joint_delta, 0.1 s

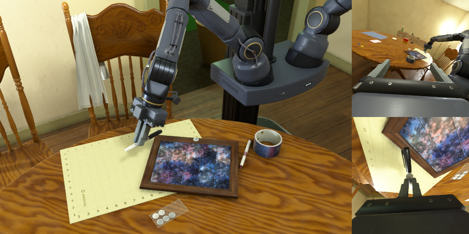R joints -77 -29 -125 84 -61 45 48, 255 -745 78, 10 -45 -89, 98 21 0, 9. L joints 5 25 -4 116 75 73 53, 426 45 209, 12 -99 -7, -96 -13 26, 110. Torso joints 382. Camera 1018 -1019 779, -70 37 -61, 48 88 -2

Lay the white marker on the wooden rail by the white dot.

R482549506575457538689491 L500499500500500500501500
